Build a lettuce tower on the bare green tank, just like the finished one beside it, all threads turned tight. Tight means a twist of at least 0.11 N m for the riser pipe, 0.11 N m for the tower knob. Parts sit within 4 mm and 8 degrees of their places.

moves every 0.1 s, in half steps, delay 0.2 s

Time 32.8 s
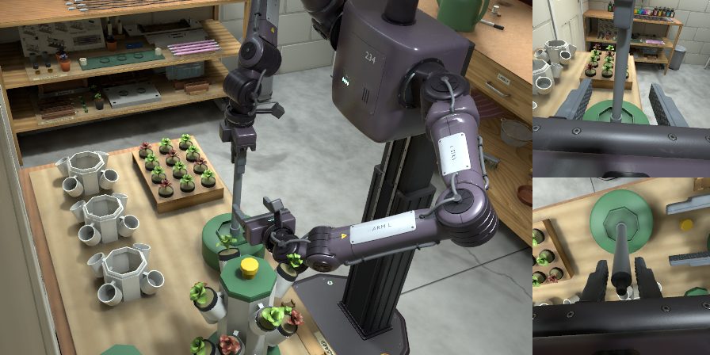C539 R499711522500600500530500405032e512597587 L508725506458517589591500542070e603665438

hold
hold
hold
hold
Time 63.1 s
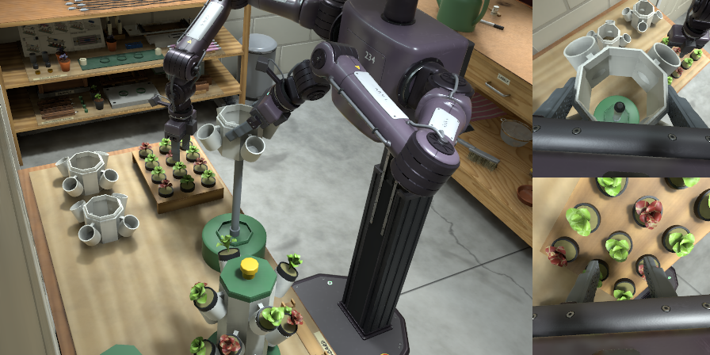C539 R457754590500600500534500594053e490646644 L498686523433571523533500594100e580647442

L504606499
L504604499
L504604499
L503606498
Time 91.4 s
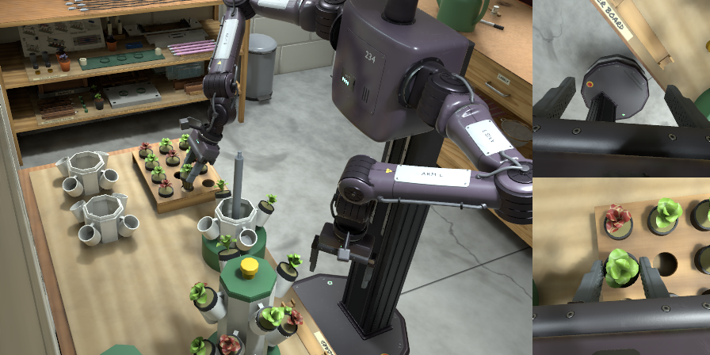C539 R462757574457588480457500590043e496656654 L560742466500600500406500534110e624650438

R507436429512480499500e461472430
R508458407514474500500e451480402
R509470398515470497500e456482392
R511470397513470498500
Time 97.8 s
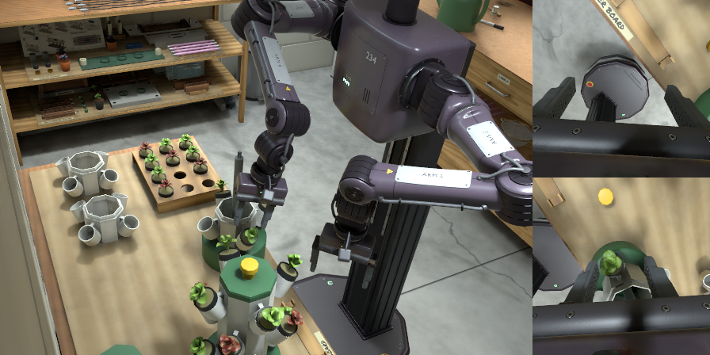C539 R507730493483598495402483488055e505632563 L560742466500600500406500534110e623650438

R421486506491492494500
R431492517492494496500
R440498523492496496500
R444500528492496496500
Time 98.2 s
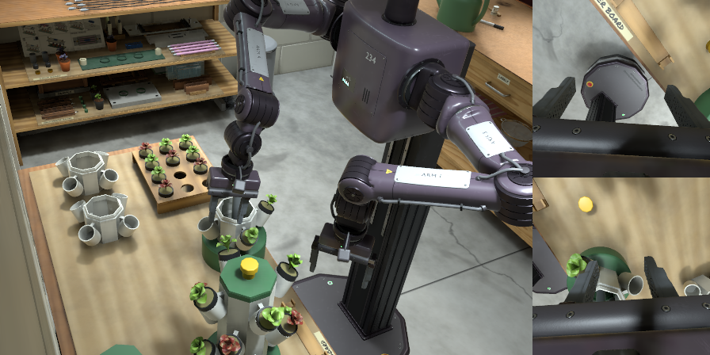C539 R490727493488599489402486484055e499631571 L560742466500600500406500534110e623650438

R436506545494494495500
R429512562491492494500
R434518576490490492500
R443520586490490492500e469504585
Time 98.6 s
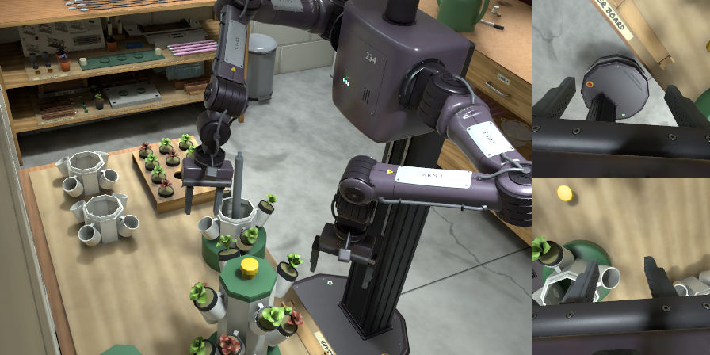C539 R476729502493598482403489480055e491632584 L560742466500600500406500534110e624650438

R455524593490492492500
R464526594491492494500
R466528595491492494500
R466526595490492492500
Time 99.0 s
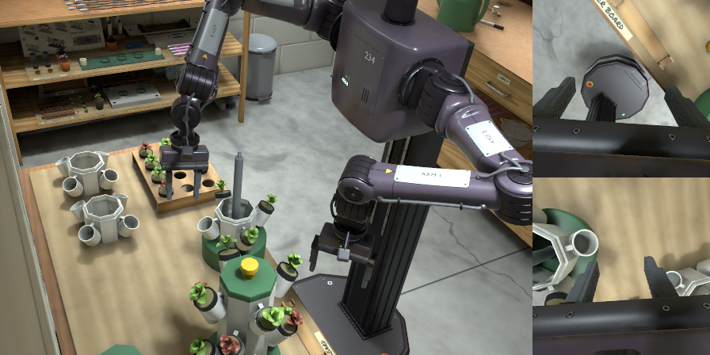C539 R465735521500597475404493474055e485634604 L560742466500600500406500534110e624650439

R466528595490492492500e496530581
R465528596491492494500e501536578
R465528596493492493500e505540573
R465526596493494493500
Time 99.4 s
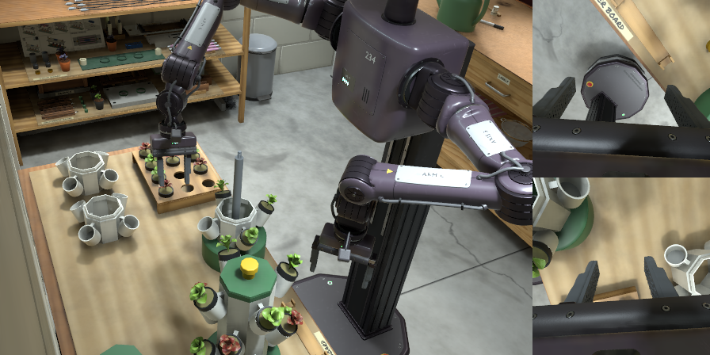C539 R457741542506594468405495468055e485639624 L560742466500600500406500534110e624650439

R465526596491494494500
R466526595491492494500e512528541
R465526593491492494500e509530533
R467528592491492494500
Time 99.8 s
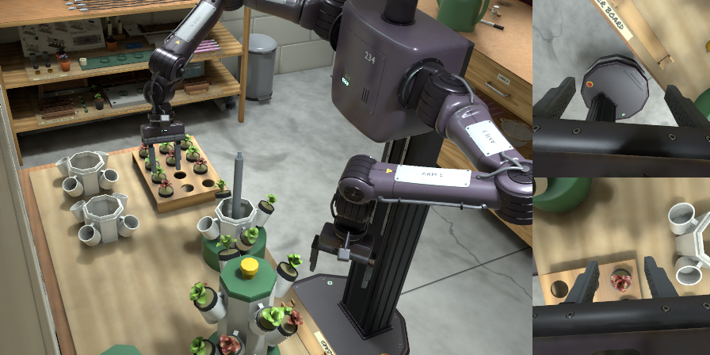C539 R449747563513592462407498463055e487645637 L560742466500600500406500534110e624650439

R470524580493492493500
R478516562494494495500
R490508534
R500502510
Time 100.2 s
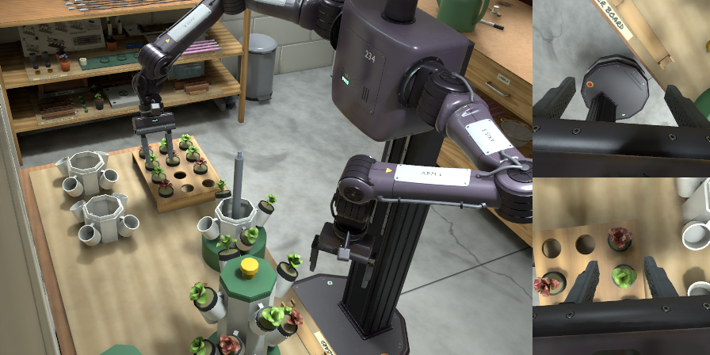C539 R442752580520588457409500458055e488649641 L560742466500600500406500534110e624650438

R503498500
hold
hold
hold
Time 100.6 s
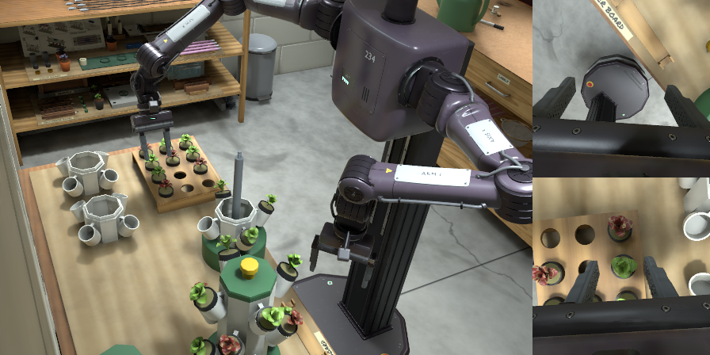C539 R442753582520588457409500458055e489650641 L560742466500600500406500534110e624650438

hold
R503498498
hold
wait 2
R503522500
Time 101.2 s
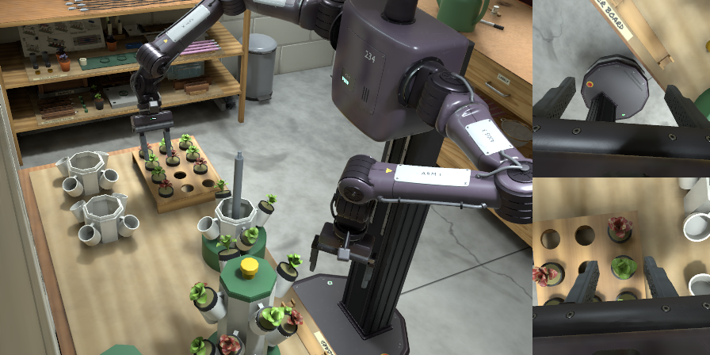C539 R442753581520588457409500458055e488650641 L560742466500600500406500534110e624650438

R503544500
R502556499
R502554499
R502546499
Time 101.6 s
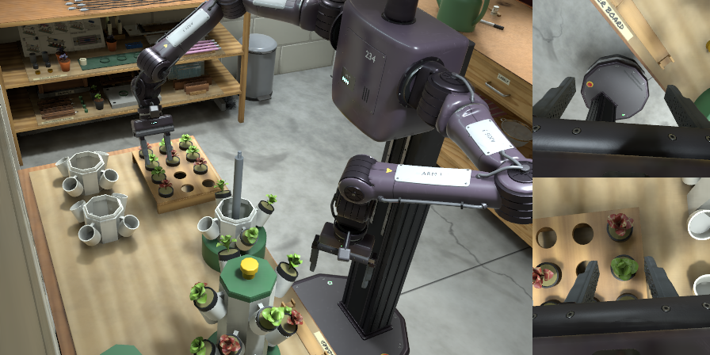C539 R442759581520588457409500458055e487654638 L560742466500600500406500534110e624650438

R501534502
R503526500
R503522500
R503512500
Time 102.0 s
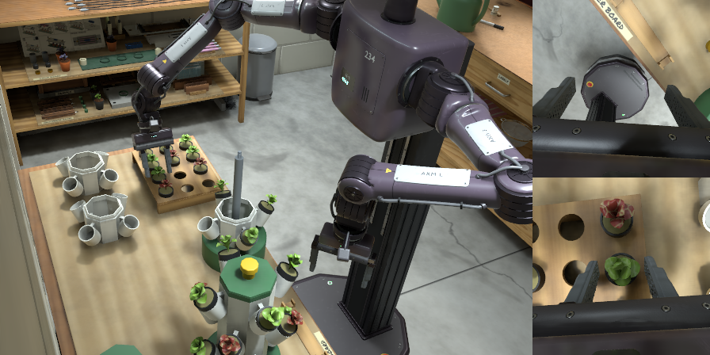C539 R442769581520588457409500458055e487660634 L560742466500600500406500534110e624650438

hold
R501498502
R501498502500500500495
hold
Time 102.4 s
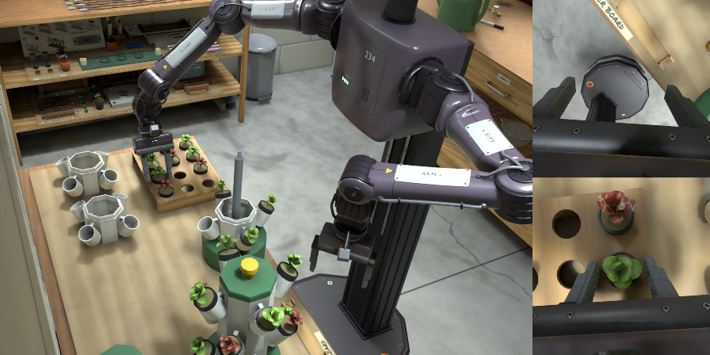C539 R442772581520588457409500458055e487661633 L560742466500600500406500534110e624650438

hold
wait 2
R503498500500500500495
hold
R503498500500500500495
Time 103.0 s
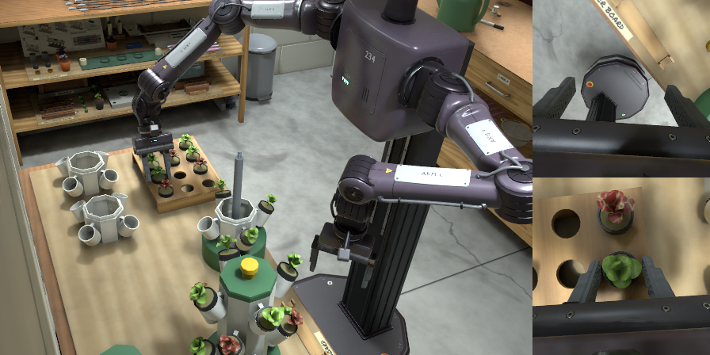C539 R442772581520588457409500458046e487661633 L560742466500600500406500534110e624650438

hold
R503498500500500500495
hold
R503498500500500500504
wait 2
R501494502
R501486502
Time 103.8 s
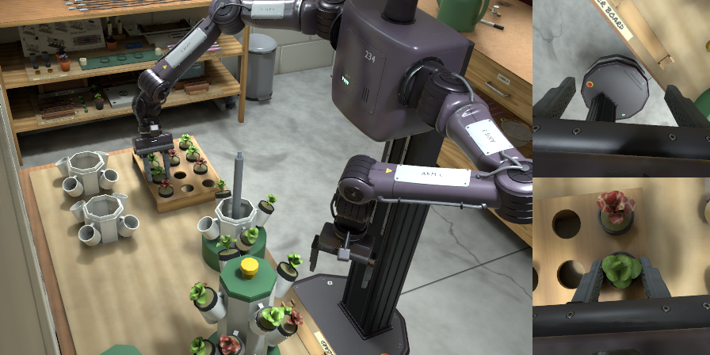C539 R442772581520588457409500458045e487661633 L560742466500600500406500534110e624650438

R504472502
R504456502
R501432502
R503412498500502500500
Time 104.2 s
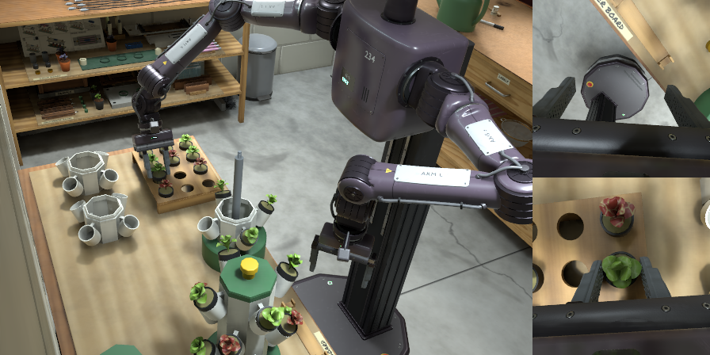C539 R442766581520588457409500458045e487657636 L560742466500600500406500534110e624650438

R511410480503508498500
R520420462508518494500
R527444444511526492500
R532466434511530492500
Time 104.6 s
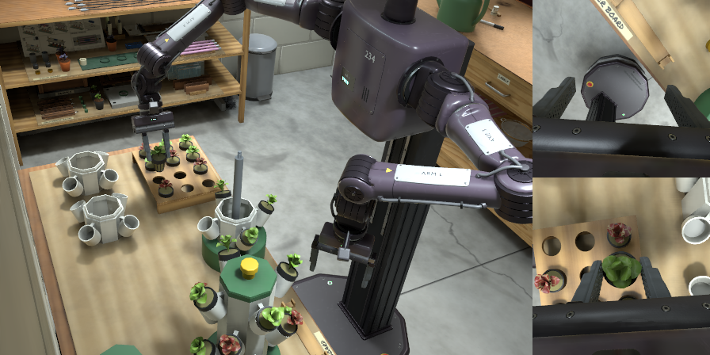C539 R444748577518589459407503465045e489647642 L560742466500600500406500534110e624650438

R534478430514532492500
R532480431514534492500
R532480431513534491500
R533482433513534491500
